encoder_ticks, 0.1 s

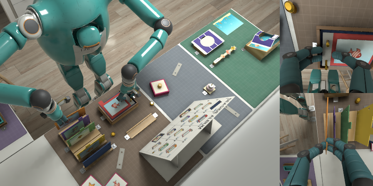R joints 55 88 -37 113 103 -90 41, 385 -338 977, -5 15 -99, 100 -1 -6, 0, tips 0 -6 145, 12 7 146, -12 6 146. L joints 83 30 -73 93 -103 86 -12, 432 4 846, -1 -1 -100, 0 -100 1, 21, tips 0 22 130, 12 -17 131, -12 -17 131. Torso joints 473. Base. Camera 916 -420 2016, -34 36 -87, 65 76 6
2669,3051,1631,3339,3218,1028,2512,0,0,-6,145,12,7,146,-12,6,146,2994,2394,1212,3103,881,3025,1917,21,0,22,130,12,-17,131,-12,-17,131,473,0,0,2048

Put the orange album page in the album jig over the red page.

2738,3052,1657,3315,3269,949,2527,0,0,11,136,12,-6,140,-12,-8,139,2993,2394,1212,3103,880,3024,1917,28,0,23,130,12,-23,131,-12,-23,131,473,0,0,2048
